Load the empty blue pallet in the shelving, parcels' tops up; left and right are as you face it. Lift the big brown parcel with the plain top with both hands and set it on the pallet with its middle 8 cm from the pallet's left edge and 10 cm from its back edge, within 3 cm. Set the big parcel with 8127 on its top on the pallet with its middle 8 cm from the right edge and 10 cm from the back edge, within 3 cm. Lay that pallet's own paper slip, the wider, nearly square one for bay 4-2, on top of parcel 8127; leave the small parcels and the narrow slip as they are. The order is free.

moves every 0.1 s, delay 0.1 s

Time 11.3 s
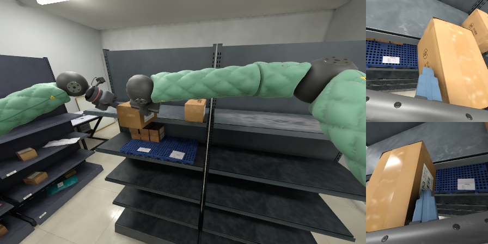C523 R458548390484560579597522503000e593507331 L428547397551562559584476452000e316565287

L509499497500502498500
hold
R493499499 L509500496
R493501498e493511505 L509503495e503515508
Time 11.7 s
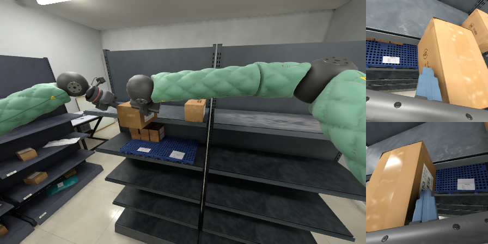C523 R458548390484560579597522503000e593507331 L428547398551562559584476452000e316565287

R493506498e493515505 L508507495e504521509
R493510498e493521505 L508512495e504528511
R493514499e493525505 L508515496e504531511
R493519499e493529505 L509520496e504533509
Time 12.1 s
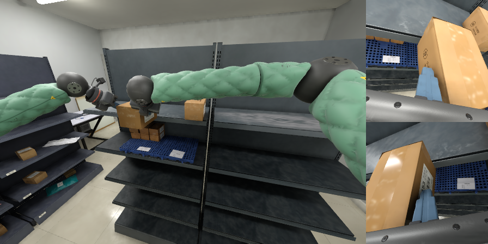C523 R458548390484560579597522503000e593507331 L428548398551562559585476452000e316565287

R493522499e493531506 L509523496e503532507
R493523498e493532507 L509524496e502527504
R493522498e494531507 L509524495e502527504
R493518498e494528506 L509520495e503530507
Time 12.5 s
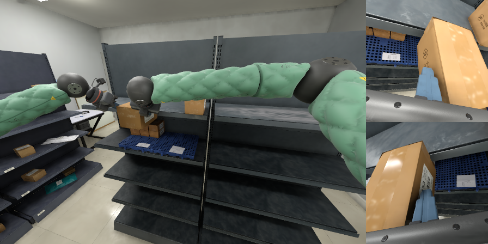C523 R458549390484560579597522503000e593507331 L428549398551562559584476452000e316564286

R493514498e493526505 L509516495e504532510
R493516498e493527505 L508517496e504534511
R493517499e493528505 L508518496e504535511
R493519499e494529505 L509520496e503533509
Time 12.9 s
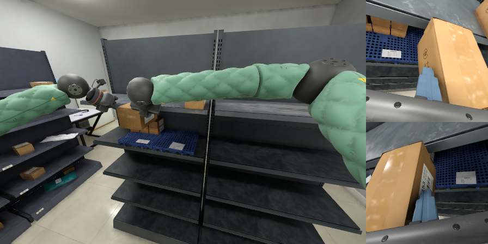C523 R458549390484560579597522503000e593509332 L428549398551562559585477452000e316564286

R493518499e494529505 L509519496e504535510
R493517498e494528505 L509518496e504535511
R493518498e494529505 L509520496e503533509
R493518498e494529505 L509520495e503533509
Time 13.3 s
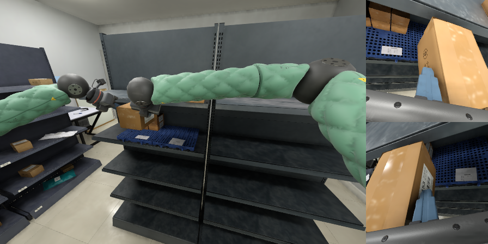C523 R458549390484560579597522503000e593507332 L428549398551562559585476452000e316563286

R493520499e494530505 L509521495e503533508
R493519499e494530505 L509520496e504536510
R493519499e494530505 L508520496e504535510
R493520499e494531505 L509521496e503535509
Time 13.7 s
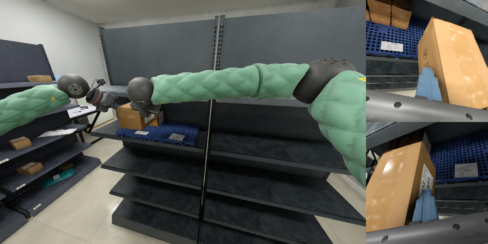C523 R458549391484560579597522503000e593507332 L428549398551562559585476452000e316563286

R493520499e494531505 L509522496e503535509
R493521498e494531505 L509522496e503536510
R493520498e494530505 L509521496e503535509
R493520499e494530505 L509520496e503535509
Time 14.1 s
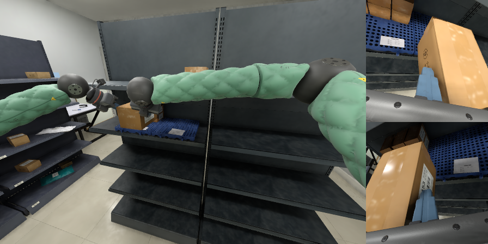C523 R458549391484560579597522503000e593507332 L428549398551562559585476452000e316563286

R493520499e494530505 L509521496e503533508
R493520499e494530505 L509521496e503533508
R493520499e494531505 L509522496e503534508
R493520499e494531505 L509521496e503535509
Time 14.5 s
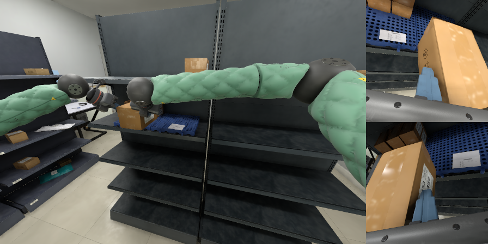C523 R458549391484560579597522503000e593507332 L428549398551562559585476452000e316563286

R493519499e494530505 L509520496e504536510
R493519499e494530505 L509520496e503533509
R493518499e494530505 L509520496e504535509
R493515498e494528504 L508516496e505537512
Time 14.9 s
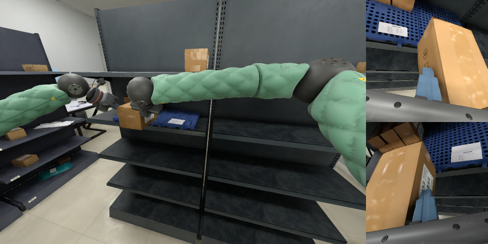C523 R458549391484560579597522503000e593507332 L428549398551562559585476452000e316563286

R493512498e494524504 L509513496e505537514
R493507499e494519504 L509508496e505528512
Re494513505 L509503496e503516509
hold
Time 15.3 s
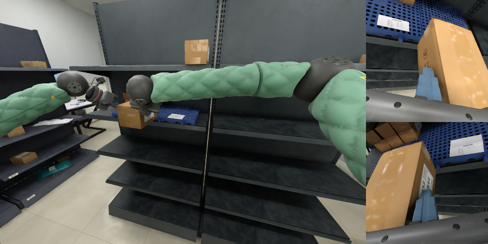C523 R458548391484560579597522503000e593507332 L428547398551562559585476452000e316566288

hold
hold
hold
R504495505 L518497502e514531531
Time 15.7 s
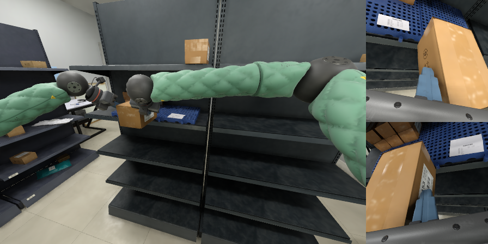C523 R458547391484559579597522503000e593507332 L428547398551562559585476452000e316565288

R514492510 L528493509e526550554
R522494524 L536495522e537553567
R524498536 L538498534
R523501542 L537501540
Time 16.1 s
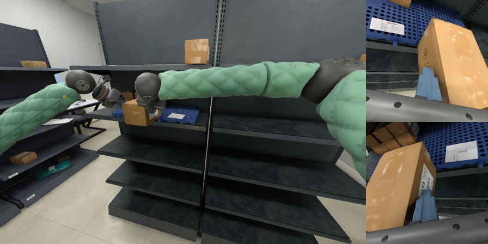C523 R465546396484559579597522503000e599508331 L434546403551562559584476452000e325579305

R522501542e511519504 L535501541
R519500543e507518505 L533500542
R517498545e503519507 L531500543
R513499546e498520509 L527500545
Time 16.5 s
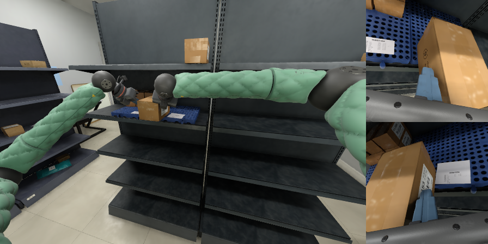C523 R476547414483560579597523503000e605513330 L445547421552563559584476452000e340589326

R511499549e491520511 L523500548
R508499550e487520512 L521500549
R507499550e484520513 L520499549
R507499549e482520514 L520498549
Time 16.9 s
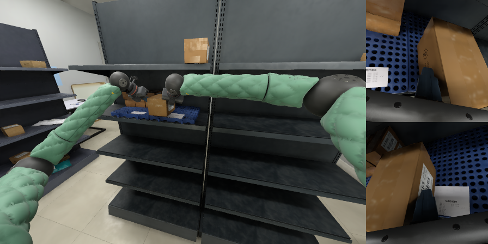C523 R482547434483560578597523504000e605517332 L452548441552562558584476452000e354591340

R508498549 L521498548
R507497544 L519499543
R505498538 L518499537
R502500529 L515499528
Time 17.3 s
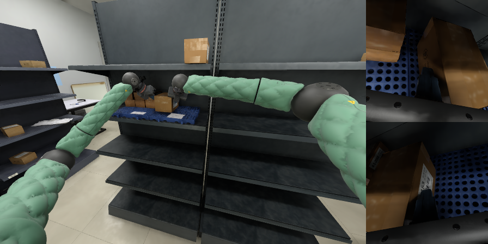C523 R488549454483560578597523504000e600523335 L457549461552562558584476452000e367590350

R500501522 L513501521
R498503515 L511503515
R497504510 L510503510
R496505506 L509505505
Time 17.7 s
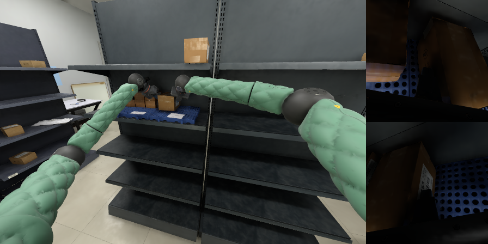C523 R490550465483560579597523504000e596526337 L460550472552562559584476452000e374589355

R496505502 L508505502
R498502498 L503502500
R502501496 L499500500
R504500496e498507502 L496499501
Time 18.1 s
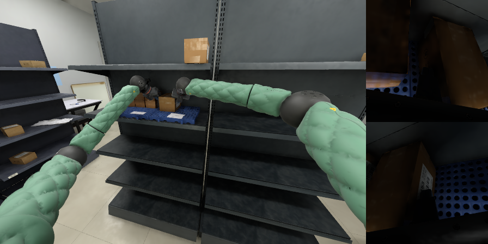C523 R491552467483559579597523504000e596528338 L460553474552562559584476451000e375590356

R506500497 L495499501
R505498498 L496498500
hold
hold
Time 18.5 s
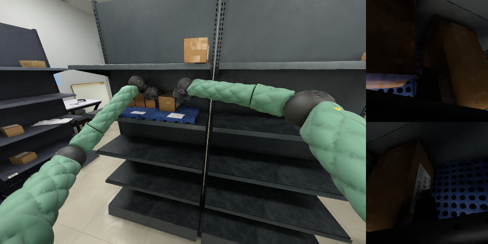C523 R493553467481559579597524505000e598528337 L458553475553562558583475451000e375590355

hold
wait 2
R502498498
L501497498
hold
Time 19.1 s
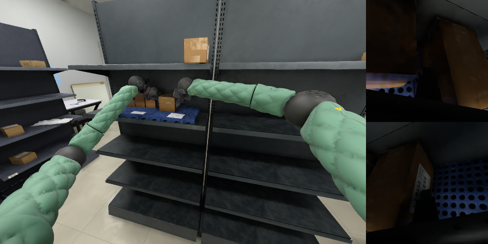C523 R493553466481559579597524506000e598528337 L458553475553561558583475450000e375590355

hold
hold
R498497485 L497497485
R496496470 L492496470
R493494455 L487494456501500501500
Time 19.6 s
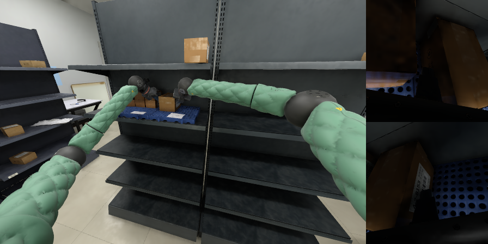C523 R493553465481559579597524506000e599527336 L458552473553562558583475450000e373590354

R491493448500500499517e512493494 L485494450501501502500
R492494446500501499500e511490493 L486495456504503506500
R494493446500502499540e509489493 L488497468507505510510
R498492446500502498532e509489492 L492499482508507514507
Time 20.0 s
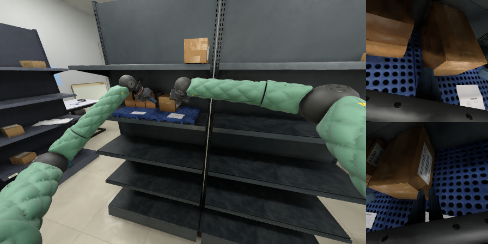C523 R489551445482558579597523505017e607522333 L452551456552562560583480449000e360592345

R500490446500503497540e508487492 L494499491509507515500
R502489447500504497531e506485492 L495498494509507515500
R500488445500504497540e504483491 L494498494510507515504
R501482448500504497500e502481490 L494497493510507515500
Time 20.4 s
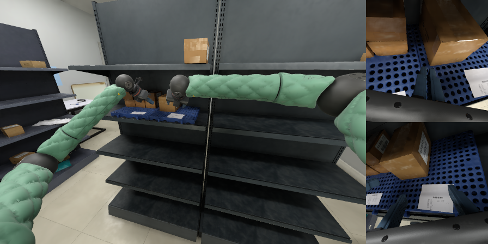C523 R489547423487558580598520501080e612515327 L449551451544564563580504440004e354589341

R504475453500504497500e501479489 L493497494510507515505
R508463468500504497500e499477489 L494496495510507515500
R511453483500504497500e497476489 L495497495510507515500
R513446492500504497500e496477489 L495497495510507515500
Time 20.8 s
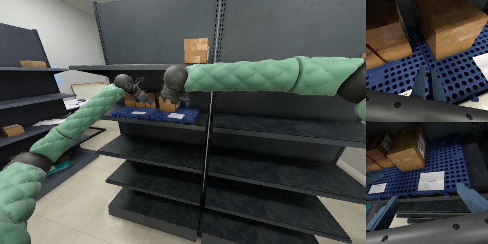C523 R490539406493558581599516497110e615504322 L446551449538563567571526435008e351586339

R513445495501504497500e495477488 L495498494510507515504
R513444496501504497500e494478489 L495498494510507515500
R513443495501503497500e493478489 L494496494510507515500
R514443495501503497500e493480489 L494496494510507515500
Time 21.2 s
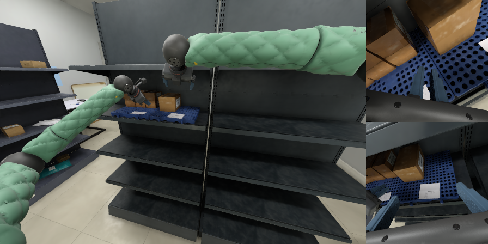C523 R495516403501557582599512491110e614493315 L443550447531560573554552434012e347584336

R514446496501503497500e492482490 L495497494510507515503
R514444497501504498500e490481490 L495497495510507516500
R514446497501504497500 L495496495510507515500
R517446500501504497500 L495497494510507515500
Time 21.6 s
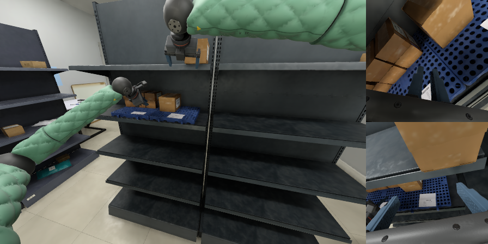C523 R501493402507556582599508486110e612483309 L441550446526555579533572439015e343582332

R519448503501505497500 L495496494510507515503
R521453506502505496500 L496496494510507515500
R520462507502504496500 L495496494510507515500
R517469507501504497500 L495497494510507515500
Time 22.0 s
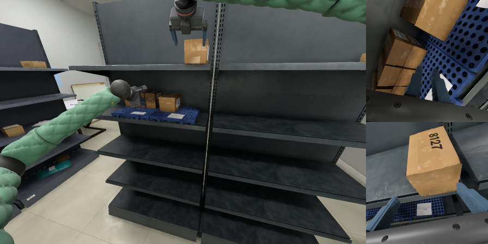C523 R508472404515555582598503480110e609475304 L438549444523549584510585448018e340580328

R512477505501503498500 L496496495509507513500
R507486502 L498497496506504508500
L500498498503501503503
hold
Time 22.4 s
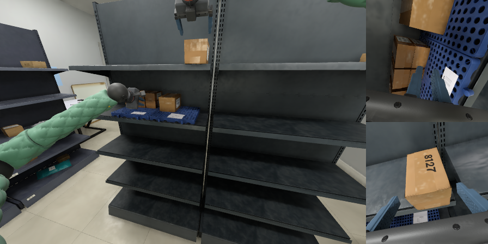C523 R513463407520553582597500476110e607472302 L436548442522542588490591459018e336579324

L501497499500500500500
hold
hold
hold
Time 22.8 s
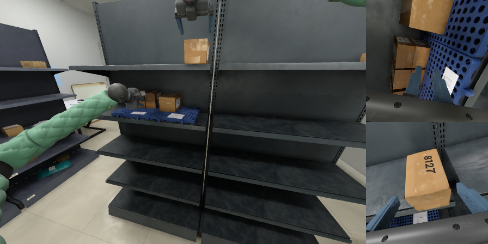C523 R513463407520553582597500476110e607472302 L436548442522542588490591459021e336579323

L501498498
hold
hold
R501507498e496503505
R500516500
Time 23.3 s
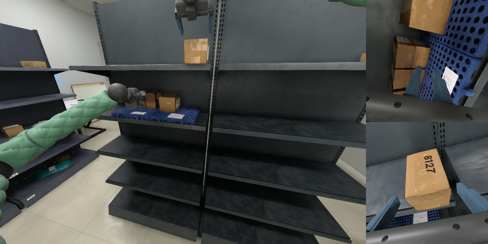C523 R513463407520553582597500476110e607472302 L436548442522542588490591459021e336579323

R501521503
R503520508
R505517514
R506513518
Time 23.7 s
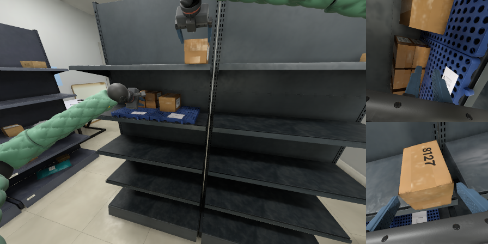C523 R513470409520553583597500476110e609475303 L436548442522542588490591459021e336579324

R506509521
R506506521
R507504520
R507504519
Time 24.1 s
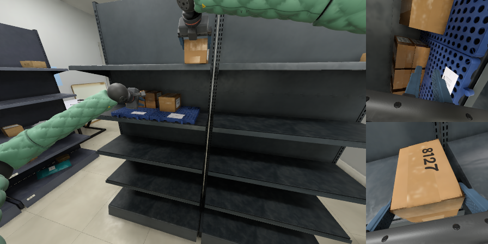C523 R516475419520553582597500476110e608478307 L436548442522542588490591459021e336579323

R506503516
R505502512
R503500506
hold
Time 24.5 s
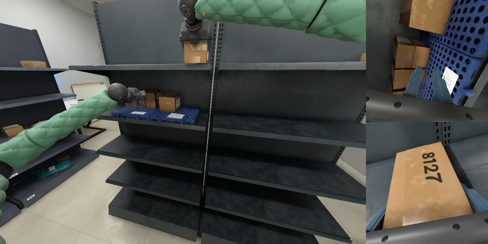C523 R518477426520553582597500476110e607481309 L436548442522542588490591459021e336579323

hold
R501498498500500500460
R501498498500500500460
R501499498500500500460
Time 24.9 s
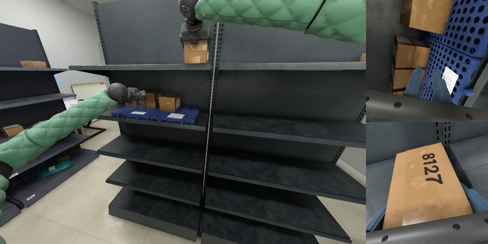C523 R518477426520553582597500476107e607481310 L436548442522542588490591459021e336579323

R501499498500500500490
R501499498500500500490
R501499498500500500490
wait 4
R499490493
R497483485
R491481470
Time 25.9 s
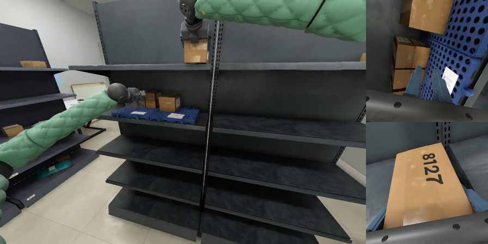C523 R517476425520554582597500476105e607481309 L436548442522542588490591459021e336579323

R485487456e498488491
R481491448e498487489
R481495446e498489491
R480498446e496490492
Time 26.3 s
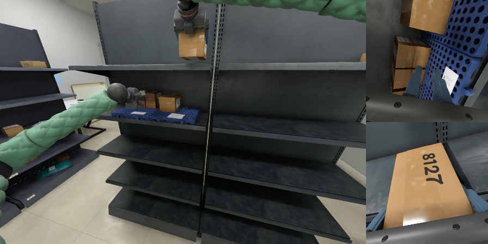C523 R510472408520553582597500476105e607475304 L436548442522542588490591459021e335579323

R479499447e494490492
R478500447e492490493
R478505450e492492496
R483522466e494500504
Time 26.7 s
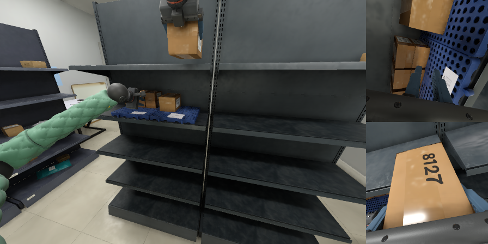C523 R502472389520553582597500476105e607469298 L436548442522542588490591459021e336579323

R487542483e495510514
R490554497e495517520
R491556502e494519522
R491555501e493519523
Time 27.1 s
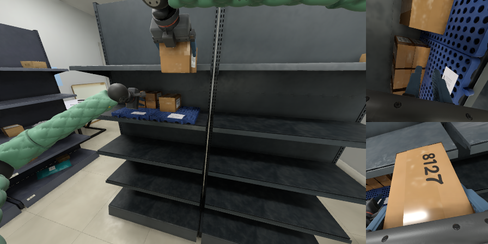C523 R496490381520553582597500476105e607471301 L437548443522542588490591459021e336579324

R492554501e492519523
R494551505e492521523
R497550513e492525525
R501545525e494527525
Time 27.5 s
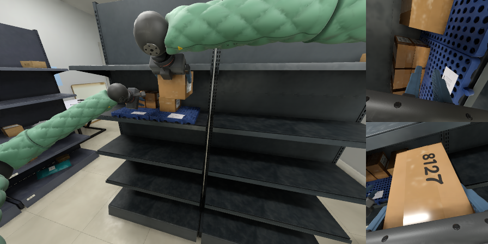C523 R492513383520553582597500476105e605478308 L436548442522542588490591459021e336579324

R505543534e495528525
R507540538e495528523
R507538538
R507537536
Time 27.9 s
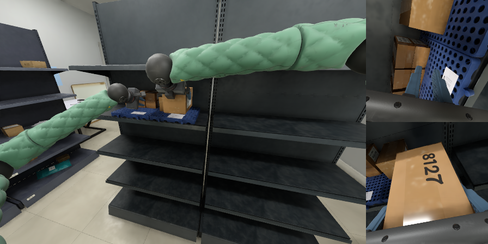C523 R494530395520554582597500476105e604488316 L437548442522542588490591459021e336579323

R507535537
R509527543e492527520
R512515549e492523516
R515505552e492520514
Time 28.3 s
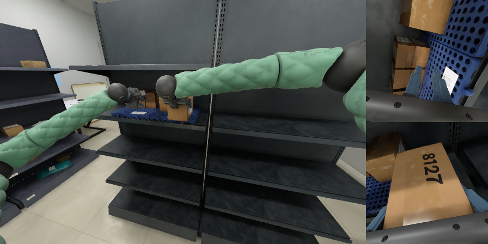C523 R497546415520554582597500476105e603498323 L436548442522542588490591459021e336579323

R516501554e490521515
R515496554e487519515
R515497554e485520515
R515497551e483520515
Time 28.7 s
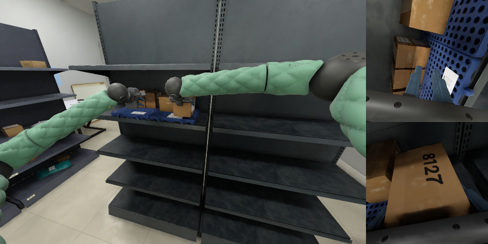C523 R502548435520554582597500476105e601505328 L436548442522542588490591459021e336579323

R514496547e483519514
R512497538e483518514
R509498529e484516512
R507500519
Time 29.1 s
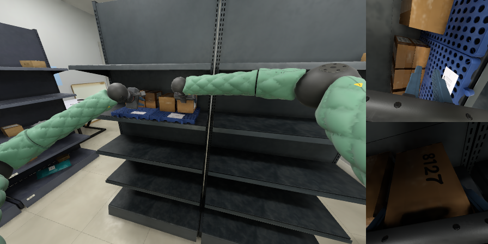C523 R507549456520554582597500476105e597510331 L436548442522542588490591459021e336579323

R505502513
R503504507
R502505503501500500510
R501502501
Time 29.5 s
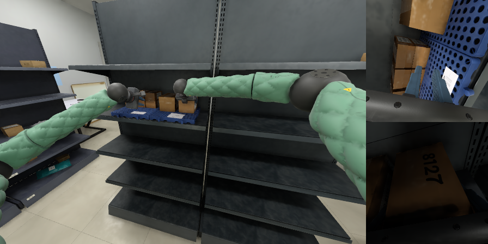C523 R508551462520553582597500476105e595513333 L436548442522542588490591459021e336579323

hold
hold
hold
R501499498
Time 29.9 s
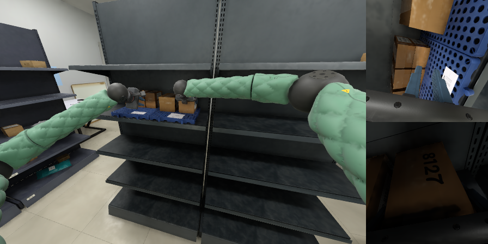C523 R509552462520553582597500476110e595514334 L436548442522542588490591459021e336579323

hold
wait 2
R499497490
R496496479
R493494467
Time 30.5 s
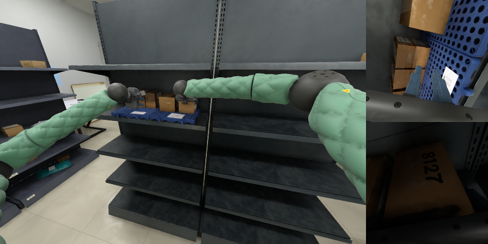C523 R508552461520553582597500476110e595514334 L436548442522542588490591459021e336579323

R491492458e504491495
R491492451e506488493
R495493451e508490493 L502498498
R512493456e520493490 L512500496500501500500
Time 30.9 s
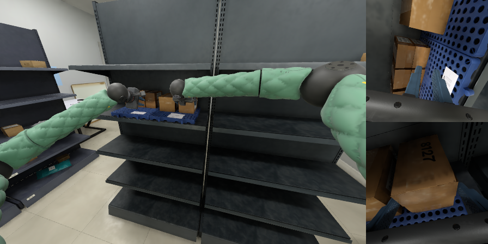C523 R505550445520553583597500476110e600508330 L436548442522542588490591459021e336579323

R531494462e532495485 L524501493500503500500
R544495468 L536503490500504501500
R547496471 L542503488500504501500
R546495472 L544504487500504500500
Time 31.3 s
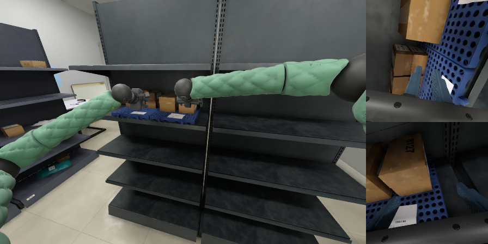C523 R514548429520552583597500476110e614504322 L445549440525542587488591460021e339580327

R545495472e538501478 L545504486500505500500
R542495473e535500477 L545504486500505500500
R540495474e533502477 L545503486500505500500
R534497478 L544504486500505500500
